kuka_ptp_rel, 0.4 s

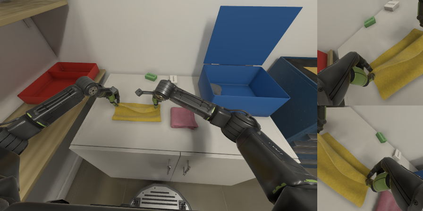R joints 62 10 -70 83 35 -77 59, 548 45 65, -7 7 -99, 98 16 -6, 0, tips 16 40 123, 16 56 124, 6 45 63, -10 43 56, -22 42 51. L joints 51 52 -54 94 57 -63 29, 551 269 66, -8 -8 -99, -99 15 7, 0, tips 16 -40 123, 16 -57 124, 6 -45 63, -10 -43 56, -22 -42 51. Torso joints 395. Base. Head 3 49. Camera 102 6 581, 66 3 -75, 5 -100 0

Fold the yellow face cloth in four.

R: PTP_REL {A1 0.11, A2 -0.83, A3 0.15, A4 -2.69, A5 0.83, A6 0.89, A7 -1.36}
L: PTP_REL {A1 0.41, A2 -1.27, A3 -0.29, A4 -2.31, A5 0.43, A6 -0.04, A7 -1.25}
